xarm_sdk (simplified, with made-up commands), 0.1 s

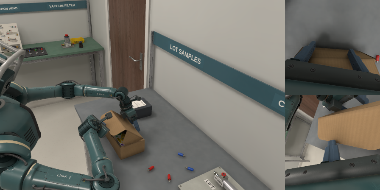R 448 57 158, 50 68 -54, 49 -74 -47, 0. L 635 91 67, 26 -22 -94, -3 -98 22, 88. Base. Camera 194 -849 864, 40 77 -50, 89 -45 2
right.set_servo_cartesian([448.0, 57.3, 158.2, -139.1, -44.5, 2.3])
right.set_gripper_position(0)
left.set_servo_cartesian([635.3, 90.6, 67.4, 167.1, -15.0, 1.4])
left.set_gripper_position(683)
base.move(0.0, 0.0, 0.0)

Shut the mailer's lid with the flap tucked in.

right.set_servo_cartesian([462.2, 56.7, 132.9, -139.5, -44.6, 2.0])
left.set_servo_cartesian([634.3, 89.2, 65.8, 167.1, -16.4, 0.9])
base.move(0.1, 0.0, 0.0)
